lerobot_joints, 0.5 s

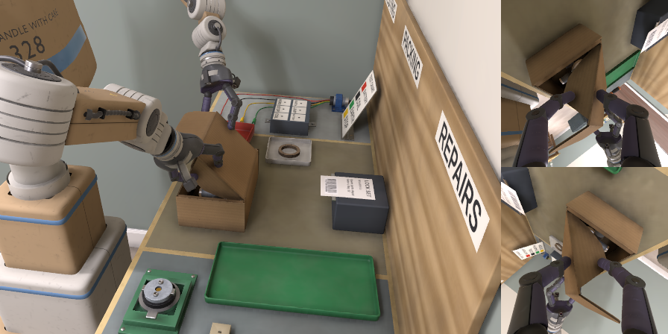R joints 87 26 -115 111 -21 -19 -45, 385 -8 941, 26 63 -73, -83 -24 -50, 41, tips 0 -29 146, 0 28 147. L joints 71 59 -93 115 -34 -3 -69, 386 171 944, 25 -64 -73, 83 -25 50, 32, tips 0 26 145, 0 -23 146. Torso joints 567. Base. Camera 585 -768 1463, -11 83 -55, 99 14 1
{"right_j1.pos": 86.7, "right_j2.pos": 26.1, "right_j3.pos": -115.3, "right_j4.pos": 110.7, "right_j5.pos": -21.2, "right_j6.pos": -19.2, "right_j7.pos": -45.1, "right_grip.pos": 32, "right_thumb_x.pos": 0.0, "right_thumb_y.pos": -29.1, "right_thumb_z.pos": 146.2, "right_index_x.pos": 0.0, "right_index_y.pos": 28.4, "right_index_z.pos": 146.8, "left_j1.pos": 71.3, "left_j2.pos": 59.0, "left_j3.pos": -93.1, "left_j4.pos": 114.9, "left_j5.pos": -34.4, "left_j6.pos": -2.9, "left_j7.pos": -69.4, "left_grip.pos": 25, "left_thumb_x.pos": 0.0, "left_thumb_y.pos": 25.8, "left_thumb_z.pos": 145.5, "left_index_x.pos": 0.0, "left_index_y.pos": -22.8, "left_index_z.pos": 145.5, "t1.pos": 566.7, "forward.pos": 0.0, "left.pos": 0.0, "turn_left.pos": 0.0}

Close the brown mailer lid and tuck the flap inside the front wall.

{"right_j1.pos": 83.3, "right_j2.pos": 25.8, "right_j3.pos": -117.5, "right_j4.pos": 110.7, "right_j5.pos": -17.6, "right_j6.pos": -23.9, "right_j7.pos": -52.9, "right_grip.pos": 30, "right_thumb_x.pos": 0.0, "right_thumb_y.pos": -27.1, "right_thumb_z.pos": 145.3, "right_index_x.pos": 0.0, "right_index_y.pos": 27.4, "right_index_z.pos": 146.6, "left_j1.pos": 65.0, "left_j2.pos": 62.0, "left_j3.pos": -94.6, "left_j4.pos": 115.2, "left_j5.pos": -25.9, "left_j6.pos": -5.6, "left_j7.pos": -78.9, "left_grip.pos": 26, "left_thumb_x.pos": 0.0, "left_thumb_y.pos": 24.8, "left_thumb_z.pos": 145.5, "left_index_x.pos": 0.0, "left_index_y.pos": -24.8, "left_index_z.pos": 145.5, "t1.pos": 566.6, "forward.pos": -0.1, "left.pos": 0.0, "turn_left.pos": 0.0}
